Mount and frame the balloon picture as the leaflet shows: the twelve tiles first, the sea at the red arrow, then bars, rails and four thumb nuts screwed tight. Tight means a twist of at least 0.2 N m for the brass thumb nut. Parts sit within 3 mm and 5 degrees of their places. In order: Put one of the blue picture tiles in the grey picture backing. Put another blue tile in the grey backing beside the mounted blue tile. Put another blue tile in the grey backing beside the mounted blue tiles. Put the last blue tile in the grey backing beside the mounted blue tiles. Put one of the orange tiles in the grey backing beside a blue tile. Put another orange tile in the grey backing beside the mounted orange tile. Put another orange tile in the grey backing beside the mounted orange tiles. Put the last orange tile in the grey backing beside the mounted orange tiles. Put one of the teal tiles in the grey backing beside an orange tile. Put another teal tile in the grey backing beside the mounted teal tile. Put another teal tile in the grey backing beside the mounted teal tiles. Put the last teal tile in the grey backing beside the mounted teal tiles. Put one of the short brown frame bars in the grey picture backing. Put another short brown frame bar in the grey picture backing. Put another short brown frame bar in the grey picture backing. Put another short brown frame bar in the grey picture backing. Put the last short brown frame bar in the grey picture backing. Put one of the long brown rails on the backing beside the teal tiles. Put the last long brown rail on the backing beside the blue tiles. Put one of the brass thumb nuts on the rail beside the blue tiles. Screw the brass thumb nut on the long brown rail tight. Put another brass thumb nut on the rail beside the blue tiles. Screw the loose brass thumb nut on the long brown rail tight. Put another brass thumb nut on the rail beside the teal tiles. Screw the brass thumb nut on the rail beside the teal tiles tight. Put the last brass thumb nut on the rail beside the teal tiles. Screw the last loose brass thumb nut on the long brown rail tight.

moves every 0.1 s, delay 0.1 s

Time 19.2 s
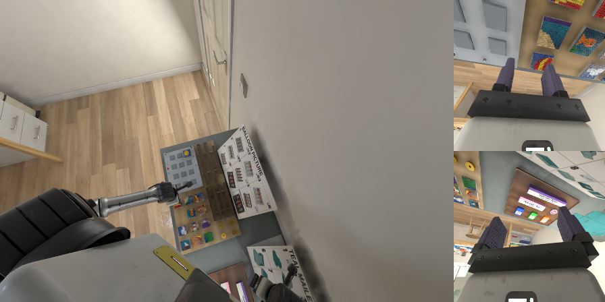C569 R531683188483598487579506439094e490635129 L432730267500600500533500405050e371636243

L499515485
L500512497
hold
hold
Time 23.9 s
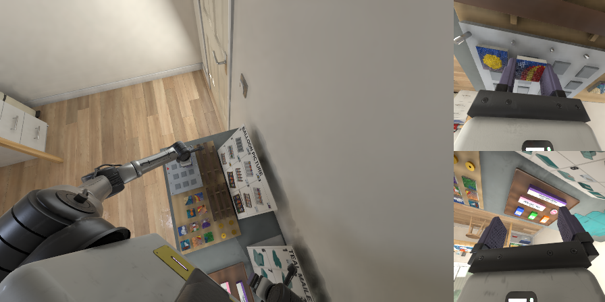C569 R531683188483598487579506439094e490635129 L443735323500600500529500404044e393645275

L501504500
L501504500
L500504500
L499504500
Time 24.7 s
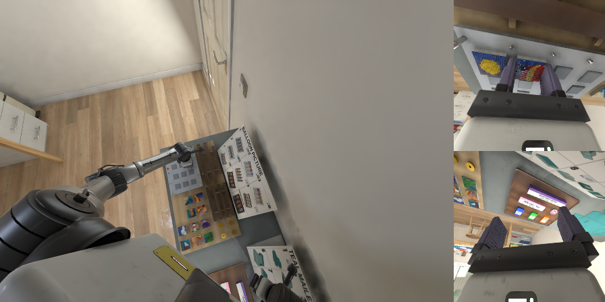C569 R531683188483598487579506439094e490635129 L443739323500600500529500404044e395646275

L500502500
hold
hold
L500500500
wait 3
L500500500500500500515
L500500500500500500506
hold
hold
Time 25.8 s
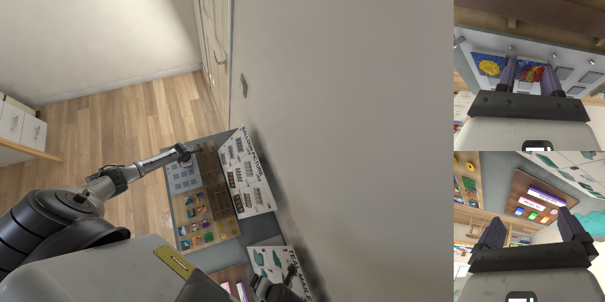C569 R531683188483598487579506439094e490635129 L443739323500600500529500404049e395646275

hold
hold
L500495500
L501484499500499500500
L503475489500491500500
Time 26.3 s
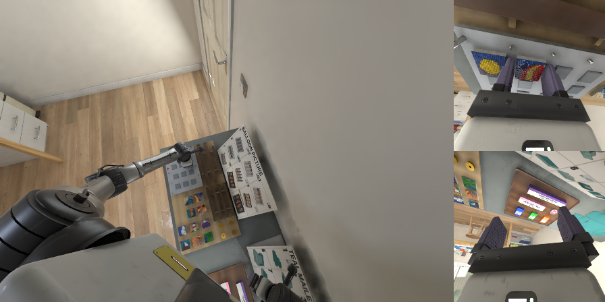C569 R531683188483598487579506439094e490635129 L443736323500600500530500405050e394645275

L511476468500472500500
L519483448499455499500
L524493436499446499500
L523498435500443500500
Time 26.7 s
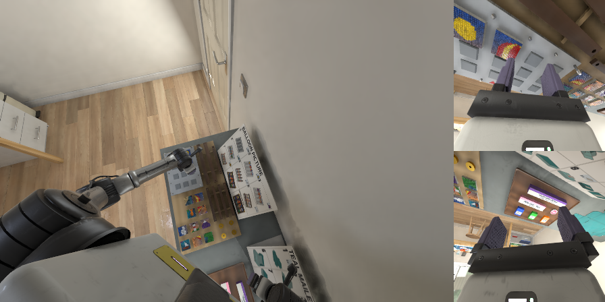C569 R531683188483598487579506439094e490635129 L450728305501600500574499433050e391649259

L523500434500441501500
L523502436500443500500
L521505443500449500500
L516509455500460500500
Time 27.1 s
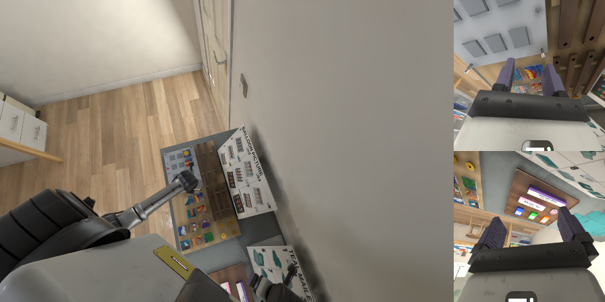C569 R531683188483598487579506439094e490635129 L459729280501600500600500506050e403654227

L509514474500477500500
L504515490500490500500
L500509498
hold
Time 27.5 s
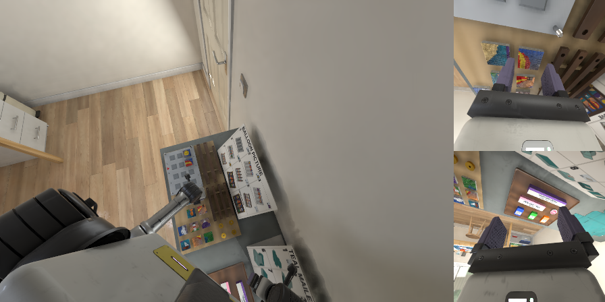C569 R531683188483598487579506439094e490635129 L461734273500600500596500528050e410654219

L500500500
hold
L500503501
L500511500500499501500
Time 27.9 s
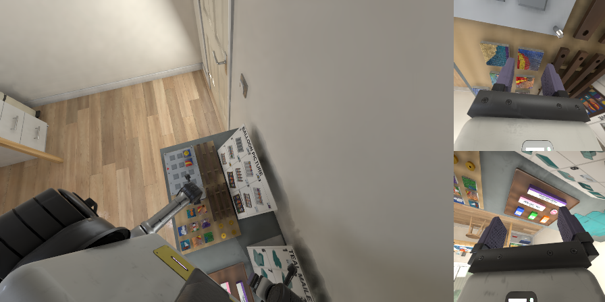C569 R531683188483598487579506439094e490635129 L461735273500600500596500528050e410654219

L500517500
L501518500
L499514500
hold
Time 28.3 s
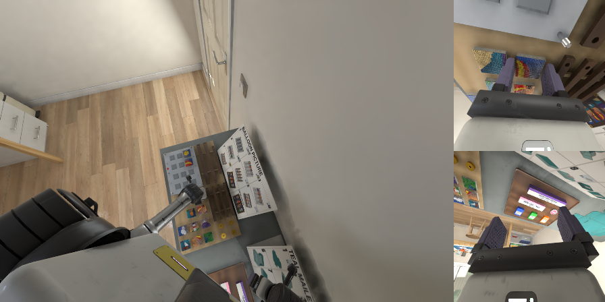C569 R531683188483598487579506439094e490635129 L461741273499600500596501529050e412656221

L500502500
hold
hold
L500500500500500499460
L500500500500500499460
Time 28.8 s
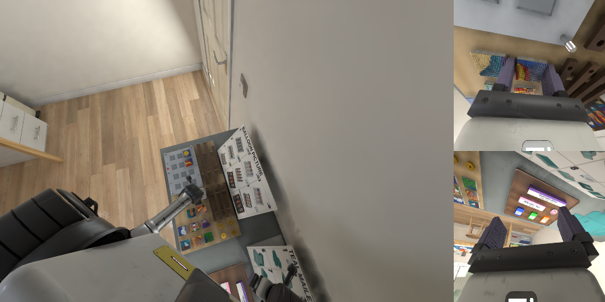C569 R531683188483598487579506439094e490635129 L461742273500600500596500529050e412656221

L500500500500500500460
hold
L500500500500500500460
L500500500500500500490
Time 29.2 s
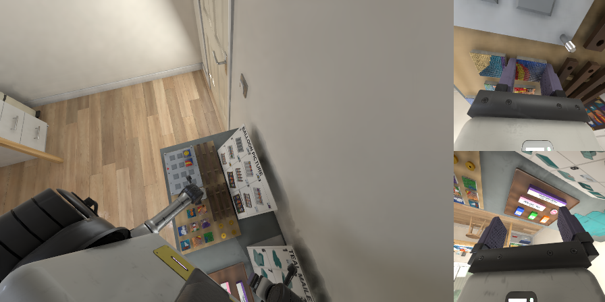C569 R531683188483598487579506439094e490635129 L461742273500600500596500529045e412656221

L500496500500500500490
L500486500500500500490
L498476504500505500500
L494469514500517500500
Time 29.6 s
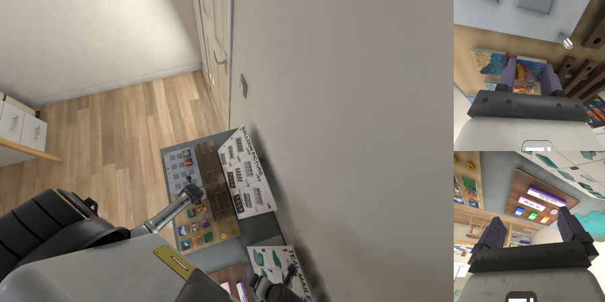C569 R531683188483598487579506439094e490635129 L461738273500600500596500528044e410655220

L490471526500531500500
L487482535500542500500
L485493539500548500500
L485499541500550500500
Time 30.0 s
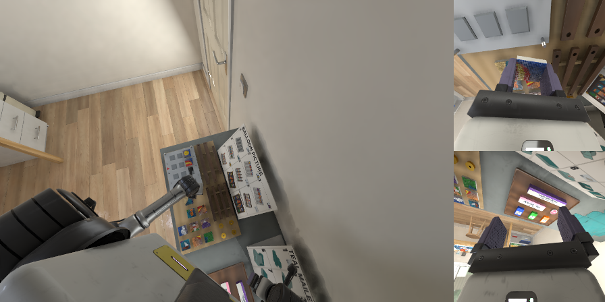C569 R531683188483598487579506439094e490635129 L457729284500600500598500481044e397653237

L485500541500551500500
L485500540500550500500
L485502538500547500500
L487507533500541500500
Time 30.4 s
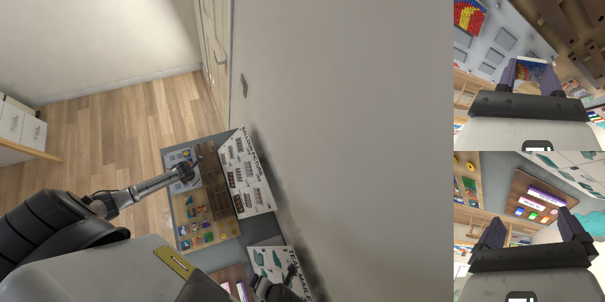C569 R531683188483598487579506439094e490635129 L451729300500600500562500421044e388647261

L491512524500531500500
L495515512500517500500
L498514503
L500509500
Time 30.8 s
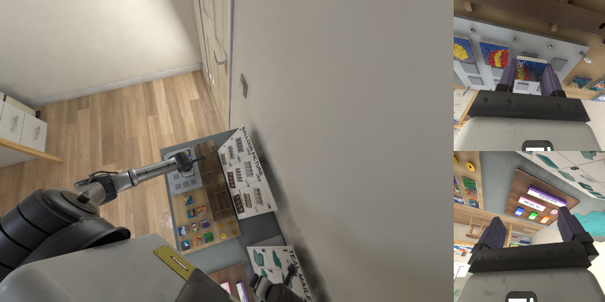C569 R531683188483598487579506439094e490635129 L447734309500600500529500404044e389645269

L501503500500500500500
hold
hold
hold
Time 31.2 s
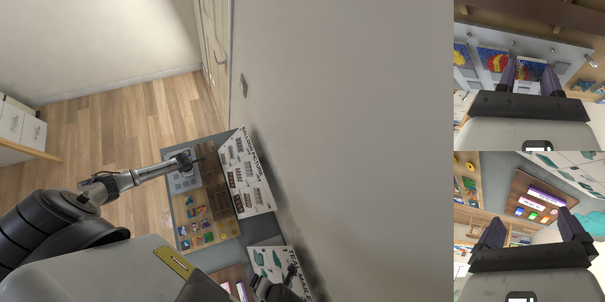C569 R531683188483598487579506439094e490635129 L447735309500600500529500404044e390646269

L500502500
L500503500
L500504499
L500504500
L500504500
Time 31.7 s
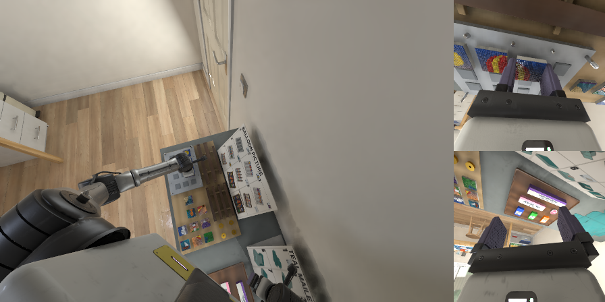C569 R531683188483598487579506439094e490635129 L447736308500600500529500404044e391646269

L500504500
L500504500
L500504500
L500503501
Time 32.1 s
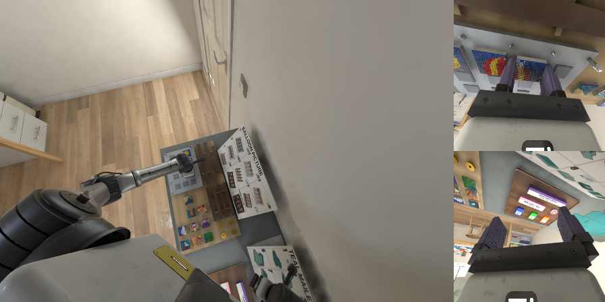C569 R531683188483598487579506439094e490635129 L447738308500600500529500404044e392647269

L500503500
hold
hold
L500501500500500500514
L500501500500500500506
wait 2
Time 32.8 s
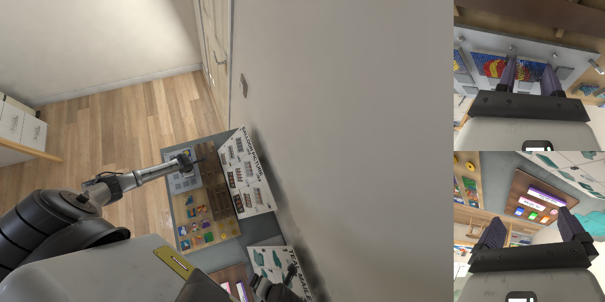C569 R531683188483598487579506439094e490635129 L447739309500600500529500404044e392647269

hold
hold
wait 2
L500499500
L500490499500501500500
